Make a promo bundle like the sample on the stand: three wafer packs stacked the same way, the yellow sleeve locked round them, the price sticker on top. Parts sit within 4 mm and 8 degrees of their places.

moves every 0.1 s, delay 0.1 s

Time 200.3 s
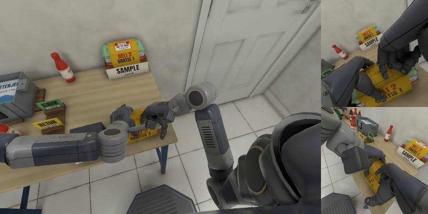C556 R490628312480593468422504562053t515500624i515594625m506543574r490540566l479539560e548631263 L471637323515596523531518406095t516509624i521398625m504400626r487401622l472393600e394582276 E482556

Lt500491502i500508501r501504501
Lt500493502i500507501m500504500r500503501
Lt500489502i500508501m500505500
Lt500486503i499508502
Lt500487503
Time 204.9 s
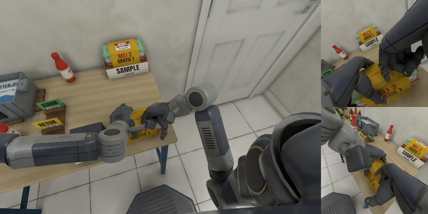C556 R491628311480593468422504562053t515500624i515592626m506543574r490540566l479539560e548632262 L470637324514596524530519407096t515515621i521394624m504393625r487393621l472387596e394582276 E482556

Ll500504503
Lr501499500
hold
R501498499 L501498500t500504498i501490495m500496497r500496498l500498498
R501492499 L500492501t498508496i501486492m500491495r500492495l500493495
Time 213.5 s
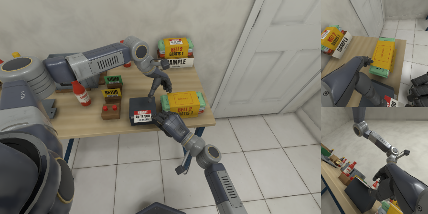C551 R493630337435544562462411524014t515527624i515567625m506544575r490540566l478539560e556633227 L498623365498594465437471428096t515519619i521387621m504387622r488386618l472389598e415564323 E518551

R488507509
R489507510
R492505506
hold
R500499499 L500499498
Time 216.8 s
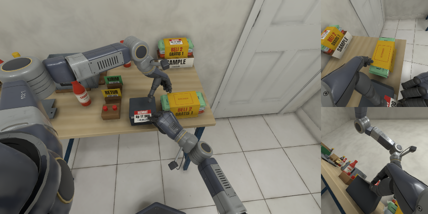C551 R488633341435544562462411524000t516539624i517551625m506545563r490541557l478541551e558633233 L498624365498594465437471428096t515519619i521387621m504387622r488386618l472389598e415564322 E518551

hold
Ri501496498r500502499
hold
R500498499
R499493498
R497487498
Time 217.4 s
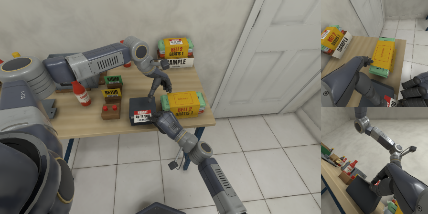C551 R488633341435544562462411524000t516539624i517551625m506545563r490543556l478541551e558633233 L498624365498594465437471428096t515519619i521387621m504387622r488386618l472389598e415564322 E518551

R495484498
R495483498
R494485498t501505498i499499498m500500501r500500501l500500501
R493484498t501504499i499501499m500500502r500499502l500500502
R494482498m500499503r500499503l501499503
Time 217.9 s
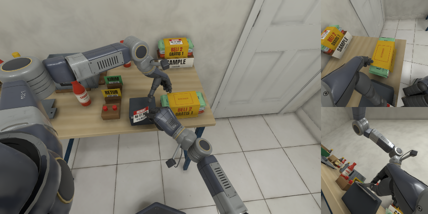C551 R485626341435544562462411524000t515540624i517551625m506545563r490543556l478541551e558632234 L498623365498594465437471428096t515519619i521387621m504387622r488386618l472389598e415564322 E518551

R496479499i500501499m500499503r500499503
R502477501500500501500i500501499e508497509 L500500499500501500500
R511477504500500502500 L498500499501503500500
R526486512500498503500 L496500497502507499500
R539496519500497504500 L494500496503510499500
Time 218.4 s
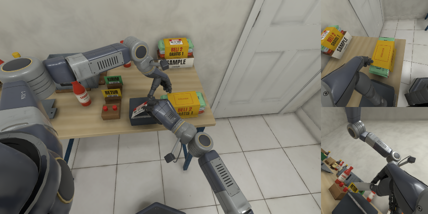C551 R486615342434543562464410524000t515540624i517551625m506544567r490542560l479540554e562631238 L497624365497594466434472430096t515519619i521387621m504387622r488386618l472389598e414565322 E518551

R548501524502498504500 L494499495504513500500
R551502526503498503500 L495497494505514500500
R552501526504499501500 L497495492505513499500
R550501525505500499500 L499493491505513499500
R546501523506501498500e517488523 L501491491505512500500e497496499
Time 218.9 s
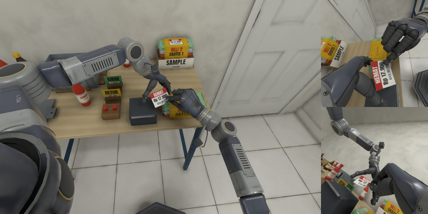C551 R512615356430537562467407519000t515540624i517551625m506544567r490542560l479540554e568628248 L494623362491596475419478445096t515519619i521387621m504387622r488386618l472389598e411567319 E518551

R539501520506501497500 L502491491504510500500e499495500
R530501514505501497500 L502493493503507500500e498497499
R520500509504501498500t503505498i500500499m500500501l500500501 L502495495503505500500
R509500504i500500499 L501497497
R502500500i500500499
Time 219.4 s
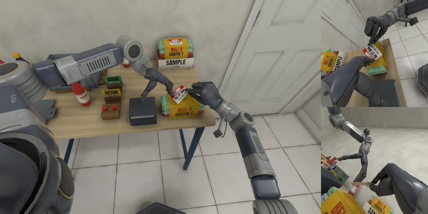C551 R529616365433534566463408511000t515539624i517551625m506544567r490542560l479540554e573623255 L494620360488598483412482457096t515519619i521387620m504387622r488386618l472389598e410565319 E518551

hold
hold
R500502498503503500500
R500505497507507499500
R500506496509509499500
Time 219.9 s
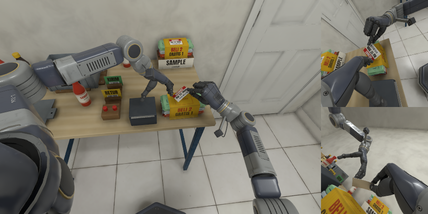C551 R529616365434533568463407510000t516539624i517551625m506544568r490542560l478540555e572624254 L494620360488598483412482457096t515519619i521387620m504387622r488386618l472389598e410565319 E518551

R501506497509509499500
R501507497509508499500
R501507497510509499500
R501507497510509499500
R501508497509508499500
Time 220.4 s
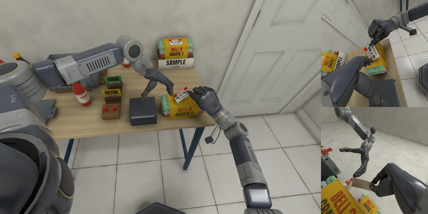C551 R530620364449520583462407499000t516539624i517551625m506544568r490542560l478540555e565628248 L494620360488598483412482457096t515519619i521387620m504387622r488386618l472389598e410565319 E518551

R500510498506506499500
R501513499504504500500
R504515499502502500500
R505514499
R504508499
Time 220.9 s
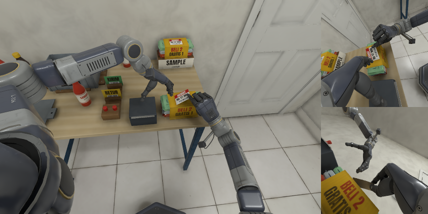C551 R531626364456513589461408494000t516539624i517551625m506544568r490542560l478540555e563629248 L494620360488598483412482457096t515519619i521387620m504387622r488386618l472389598e410565319 E518551

hold
Re497501502
hold
hold
L508503499
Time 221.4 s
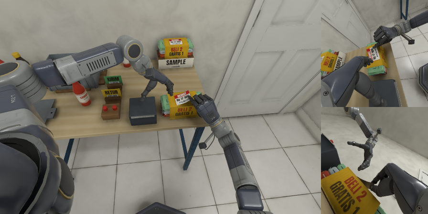C551 R532628364456513589461408494000t516539624i517551625m506544568r490542560l478540555e562629248 L494619360488598483412482457096t515519619i521387620m504387622r488386618l472389598e410565319 E518551

R500499500500501500500 L517508499
R500499501500502500500 L522512499
R500499500500502500500 L521513500
L515513499
R500500499500501500500 L508513499e509505504
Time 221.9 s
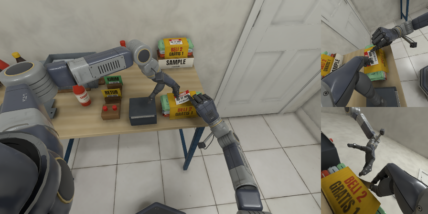C551 R531628365458513590461408495000t516539624i517551625m506544568r490542560l478540555e561629248 L503625360488598483412482457096t515519619i521387620m504387622r488386618l472389598e417568323 E518551

R499500499 L503512499e505504502
R498500498 L501510499e502506500
L500506499e501503500
Lm500499500
hold
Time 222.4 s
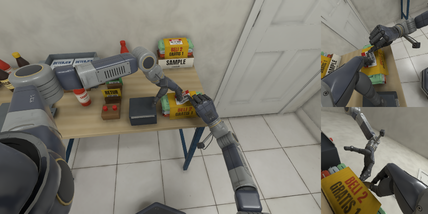C551 R531628365459513590461408496000t516539624i517551625m506544568r490542560l478540555e561629248 L505629360489598484412483456096t515519619i521387620m504388621r488386618l472389598e418569323 E518551

hold
Lm500498501
Rt501504499
Rt500501500
Rt500499500i500501500 Lm500497500
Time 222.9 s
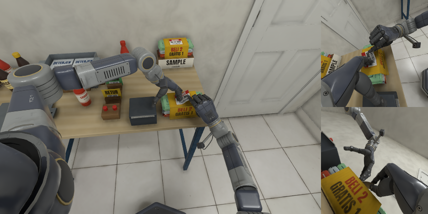C551 R531628365458513590461408496000t515539624i517551625m506544568r490542560l478540555e561629248 L505629360489598484412483456096t515519619i521387620m504388622r488386618l472389598e418570323 E518551

Rt500498500i499503501
Rt500497499i499505501
Rt501496500i499506502
Rt501492500i499511501m500500503r500500502l500500502
Rt501492500m500500505r500498503 Lm499497500
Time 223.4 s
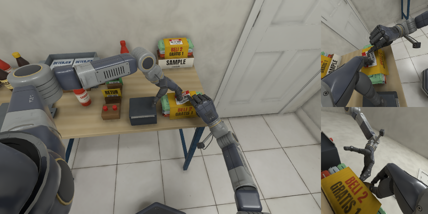C551 R531628365458514590460408496000t515534624i516554626m506544568r490542560l478540555e561629248 L505629360489598484412483456096t515519619i521387620m504388622r488386618l472389598e418570323 E518551

Rt500493500i499505499m500500505r500498503 Lm499496500
Rt500493500i500501499m500500502r500499503l500500502
Rm500500502
Rr500500502
R502501499t500493501 L501503499m499497499
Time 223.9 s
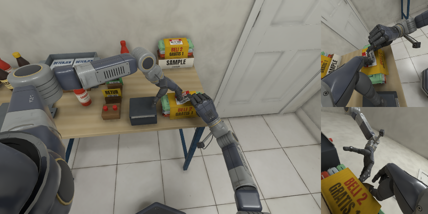C551 R531627365458513590460408495007t515530623i516560625m506544574r490540565l478540558e561629248 L505629360489598484412483456096t515519619i521387620m504387622r488386618l472389598e418570323 E518551

Rr500500501l501499501
R502501500t500494502
R502500500
hold
Lm500496500
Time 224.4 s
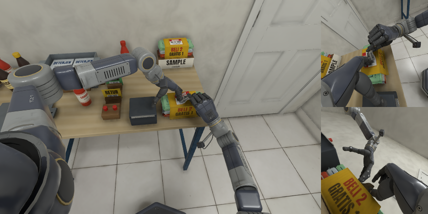C551 R531627365458514590460408495011t515527625i516561626m506544574r490540566l479539559e561629248 L505629361489598484412483456096t515519619i521387620m504387621r488386618l472389598e418570323 E518551

R501500499
Rt501498500
R502500498
Rt501499500
R502500497t500499500 Lm499495500
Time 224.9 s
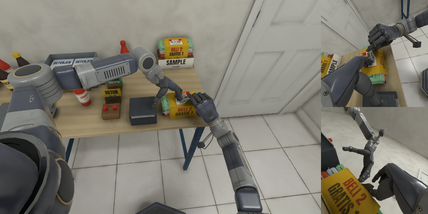C551 R531627365458514590460408496011t515527625i516561626m506544574r490540566l479539559e561629248 L505629360489598484412483456096t515519619i521387620m504387621r488386618l472389598e418570323 E518551

R503500497
R503500496t500500499 Lm499495499
R504499495t500501500
R504499495t500501500 Lm499496499
R504500495
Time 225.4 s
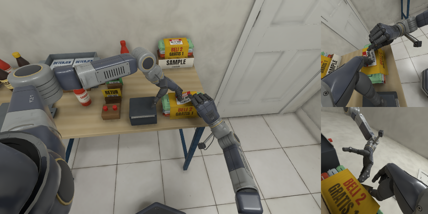C551 R532627364459514590460408496010t515527625i516561626m506544574r490540566l479539559e561630246 L505629360490598484411483457096t515519619i521387620m505384621r488386618l472389598e418570323 E518551

R504499494t500502499 Lm499499501
R504499492 Lm498500501
R505499492t500502499 Lm498502501
R505499493t500502500 Lm497503501
R503499495t500504500 Lm498504501
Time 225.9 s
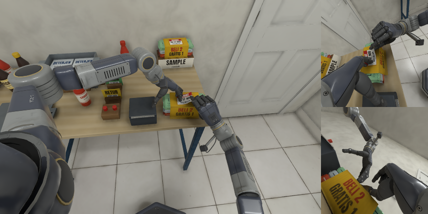C551 R534627361459513590461408496008t515529624i516561626m506544574r490540566l479539559e561630243 L505629360489598484411483457096t515519619i521387620m505382620r488386618l472389598e418570323 E518551

R501500497t500504500 Lm498505502
L498502499499500501500m498505502
Lm498506502
R500499499 Lm498506502
R501499499 Lm498507502
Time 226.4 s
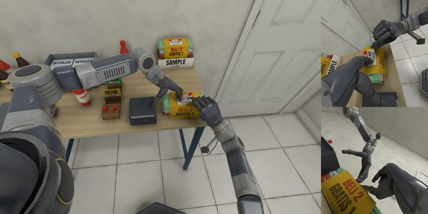C551 R534627360458513590461408496004t516533624i516561626m506544574r490540566l479539559e561631243 L505630360490598484411484457096t515519619i521387620m504384621r488386618l472389598e417570323 E518551

R503499497
R504500496 Lm499507502
R505500496
R505499496
R505499495 Lm500506502
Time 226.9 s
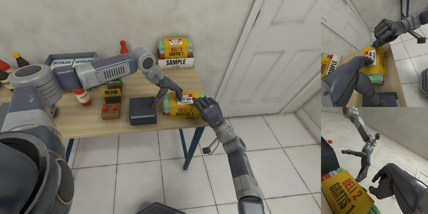C551 R536627359459513590461408496004t516533624i516561626m506544574r490540566l479539559e561631241 L505629360490598484411484457096t515519619i521387620m503386621r488386618l472389598e417570323 E518551

R504500495
R503500497
hold
R500499499 Lm500505502
hold
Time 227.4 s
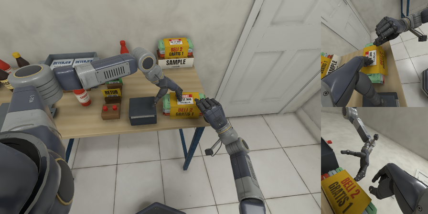C551 R538627357458513590461408495004t516533624i516561626m506544574r490540566l479539559e561631241 L505629360490598484411484457096t515519619i521387620m503387622r488386618l472389598e417570323 E518551

Rt499495500i499505500 L499502499499501502500m501505502
R501498499t499491500i499509500 L501499501499504502500
R503495500501500500500 L504495502499507502500
R507491500502501501500i500504500 L511493502499508501500
R510486500502501501500 L517494502499506501500m500497499
R510486500502500500500 L515502500m500496498
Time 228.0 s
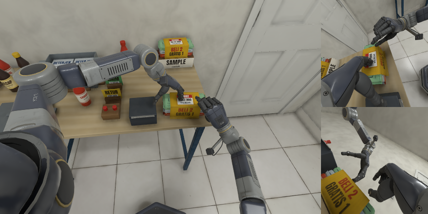C551 R540624358459512590461408494017t514525624i515569626m507544574r490540566l479539559e561631240 L508628361487598484408482466096t515519619i521387620m504391623r488386618l472389598e424569326 E518551

R509488500502500500500 L510509499m500496498
R505493499 L504508499
R501497499 L500503499m500497500
L502497499m500495500
L507492499
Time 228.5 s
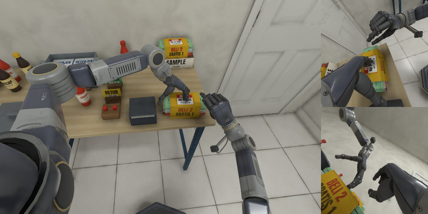C551 R543620358459510591461408493017t514524624i515569626m507544574r490540566l479539559e562631242 L512629362487598484407482467096t515519619i521387620m504389621r488386618l472389598e426571327 E518551

L513493499e512494505
L516498499m500501500e514496505
L512505499e511501503
L505509499
hold
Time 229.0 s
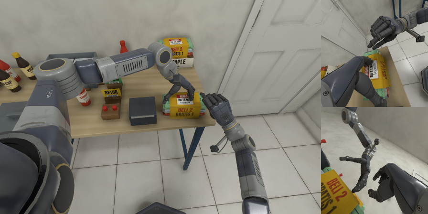C551 R543620358459510591461408493017t514524624i515569626m507544574r490540566l479539559e561631241 L518628362486598484408481467096t515519619i521387620m504386621r488386618l472389598e431569328 E518551

hold
L499503499
hold
Lm500499501
L499503498
R500499500 Lm499498501
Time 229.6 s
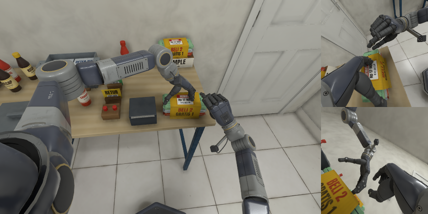C551 R543620358459510591461408493017t514524624i515569626m507544574r490540566l479539559e562631242 L518629362487598485407483467096t515519619i521387620m504388621r488386618l472389598e431570328 E518551

Lm499498500
hold
R501500500 Lm499498500
Lm499497500
hold
R501497501t501492501i500509500 L498498499
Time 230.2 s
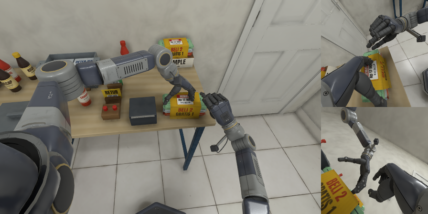C551 R543620359459510591461408493017t514524624i515569626m507544574r490540566l479539559e562631242 L518629362488598485407483467096t515519619i521387620m504387621r488386618l472389598e431570328 E518551

R503491503501500500500t501483501i500517500 L497489499
R504484506t501477500i500523500 L497478499m500499500
R505479507502500500500t500477500i500522500 L498470499500501500500m501501500
R506476508t500479498i500518498 L499464500500501499500m501502500e500481502
R507475509502500501500i500511498 L500462500500500498500
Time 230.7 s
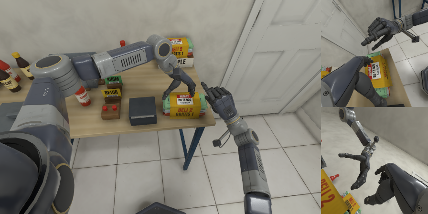C551 R545613361459508591461408491060t515496625i515598626m506544574r490540566l479539559e563630244 L517620362487598484407482467096t515519619i521387620m504385621r488386618l472389598e430567328 E518551

R507477509502500501500 L500465501
R505483507502500500500 L500474500500501499500
R503489503 L500484500
R501495500 L500493499
hold
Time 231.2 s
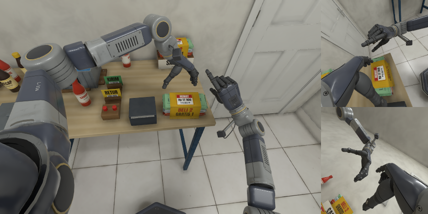C551 R547604365459506591462408488072t515488623i515605624m506544574r490540566l479539559e565628249 L517606363489598485407484468096t515519619i521387620m504387621r488386618l472389598e429559329 E518551

hold
hold
hold
hold
L500499499
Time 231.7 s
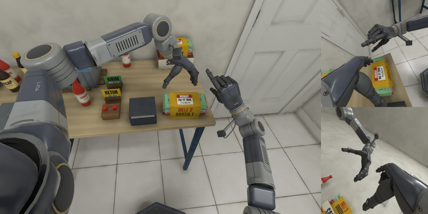C551 R547604365459506591462408488072t515488623i515605624m506544574r490540566l479539559e565628249 L517606363489598485407484468096t515519619i521387620m504387621r488386618l472389598e429559329 E518551

hold
hold
